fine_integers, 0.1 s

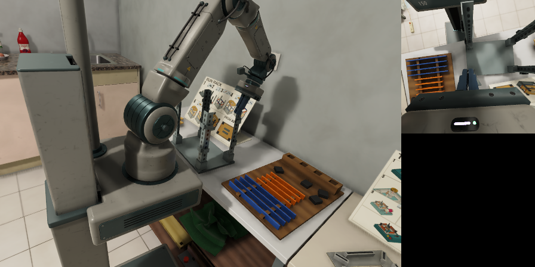R 485 108 269, -41 0 -91, 1 100 -1, 3. Base. Camera -148 -513 604, 52 71 -47, 83 -54 11
48546,10823,26901,-164,-27195,62,250,0,0,0

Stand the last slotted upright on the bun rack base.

48511,10880,26800,-164,-27195,57,2350,-4,1,1
